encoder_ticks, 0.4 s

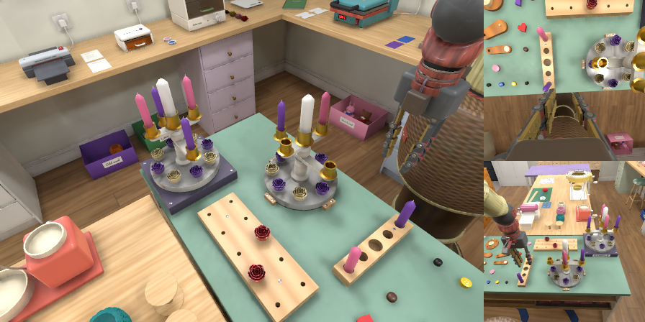R joints -50 -6 37 112 -2 36 1, 298 317 216, 1 -1 -100, 78 -63 2, 37. Torso joints 279. Camera 468 812 639, 25 -67 -70, -96 -28 -7
1474,1983,2471,3321,2030,2462,2056,37,279

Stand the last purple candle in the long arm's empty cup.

1386,2042,2526,3306,2050,2360,2127,37,279
